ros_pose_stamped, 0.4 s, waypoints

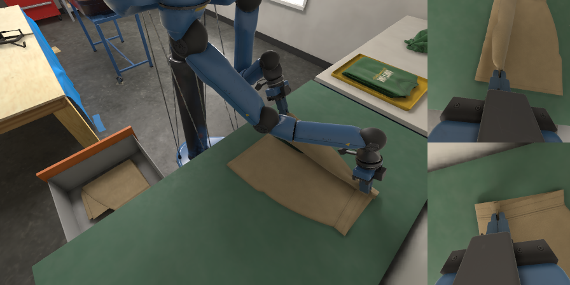R 762 -154 297, 43 -9 -90, -33 -94 -6, 5. L 388 -1 374, 55 -20 -81, -34 -94 0, 4. Base. Camera 450 -691 970, -32 52 -79, 86 51 -2
right_pose: {position: {x: 0.7618, y: -0.1538, z: 0.2971}, orientation: {x: 0.959, y: -0.171, z: 0.224, w: 0.006}}
right_gripper: {position: 0.0052}
left_pose: {position: {x: 0.3878, y: -0.0007, z: 0.3741}, orientation: {x: 0.938, y: -0.162, z: 0.301, w: 0.052}}
left_gripper: {position: 0.0037}
base: {forward: 0.0000, left: 0.0000, turn_left: 0.000}

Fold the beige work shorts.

right_pose: {position: {x: 0.7620, y: -0.1539, z: 0.2970}, orientation: {x: 0.959, y: -0.171, z: 0.225, w: 0.006}}
right_gripper: {position: 0.0042}
left_pose: {position: {x: 0.3875, y: -0.0005, z: 0.3744}, orientation: {x: 0.938, y: -0.162, z: 0.301, w: 0.052}}
left_gripper: {position: 0.0000}
base: {forward: -0.0306, left: -0.0828, turn_left: 0.000}
